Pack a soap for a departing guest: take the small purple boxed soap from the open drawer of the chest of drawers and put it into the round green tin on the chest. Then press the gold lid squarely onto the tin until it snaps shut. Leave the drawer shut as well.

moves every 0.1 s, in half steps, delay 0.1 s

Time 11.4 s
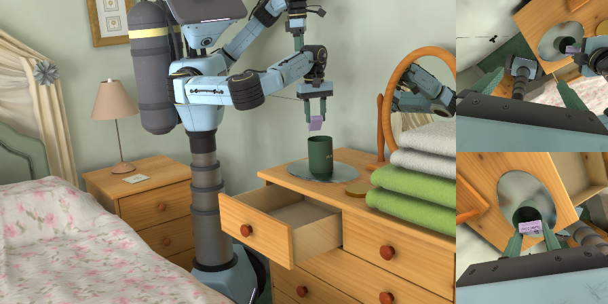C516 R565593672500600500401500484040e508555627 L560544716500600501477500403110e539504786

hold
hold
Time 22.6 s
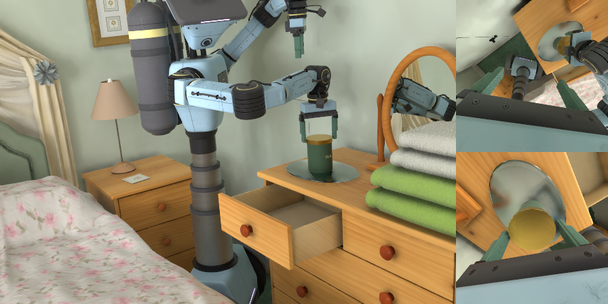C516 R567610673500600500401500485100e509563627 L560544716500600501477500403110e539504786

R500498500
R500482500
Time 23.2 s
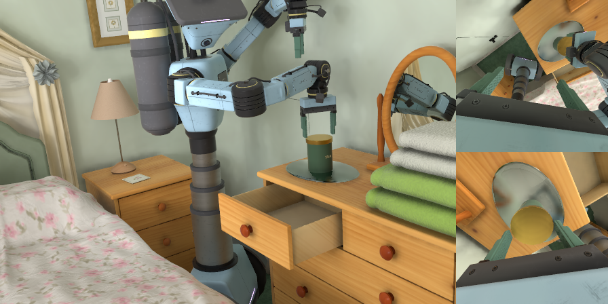C516 R567605673500600500401500485079e509561628 L560544716500600500477500403110e539504786

hold
hold
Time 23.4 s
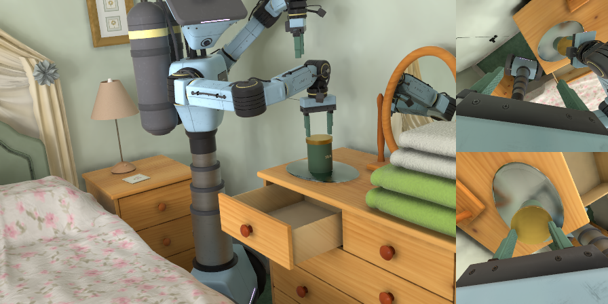C516 R567605673500600500401500485064e509561628 L560544716500600501477500403110e539504786

hold
R500508500
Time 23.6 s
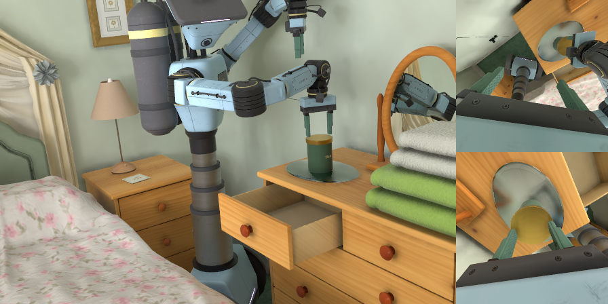C516 R567605673500600500401500485064e509561628 L560544716500600501477500403110e539504786

R500518500e500500500
R500520500
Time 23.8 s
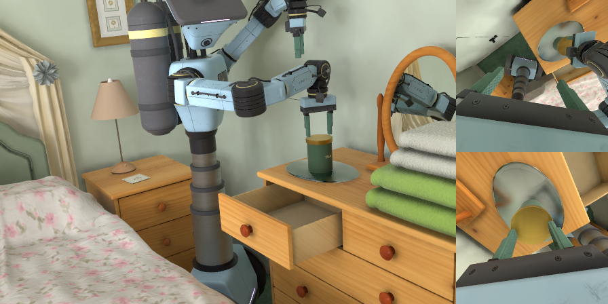C516 R567606673500600500401500485064e509562628 L560544716500600501477500403110e539504786

R500516500
R498520501
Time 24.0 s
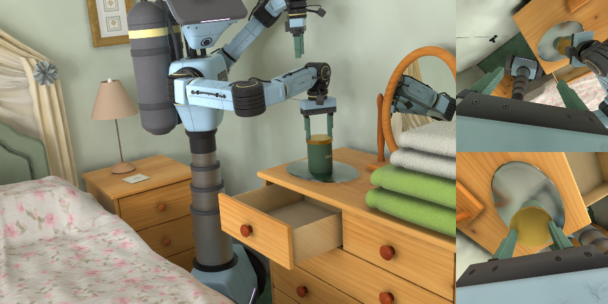C516 R567607673500600500401500485064e509561627 L559543716500600501477500403110e539504786

R498526501
R498528501
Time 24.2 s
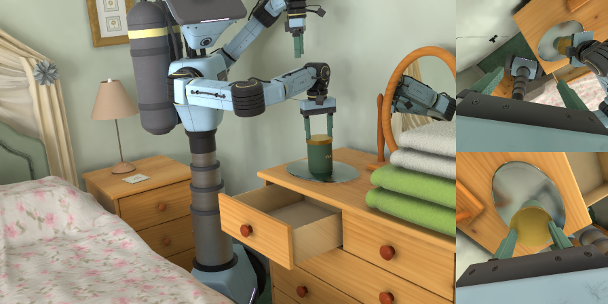C516 R567607673501600500401501485064e509562627 L559543716500600500477500403110e539504786

R498530501
hold
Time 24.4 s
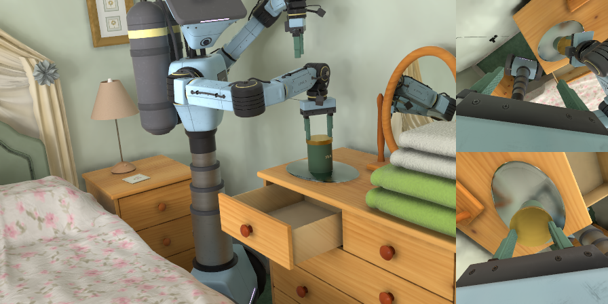C516 R567608673501600500401501485064e509562627 L559543716500600500477500403110e539504786

hold
R500512500
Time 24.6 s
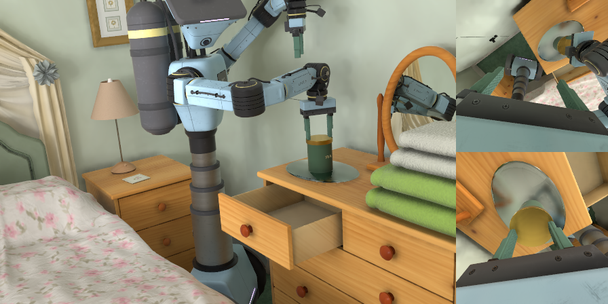C516 R567608673501600500401501485064e509562627 L559543716500600500477500403110e539504786

R498492499
R487468491
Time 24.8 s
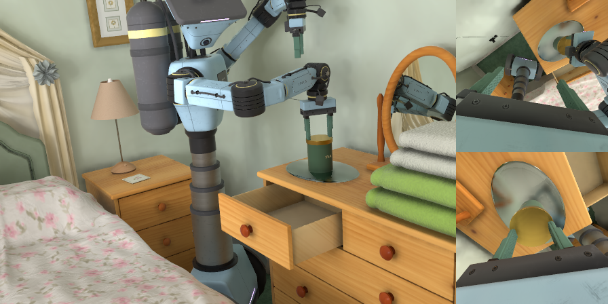C516 R567608673500600500401500485064e509562627 L559544716500600500477500403110e539504786

R476452482503504497500
R455474465509516495500
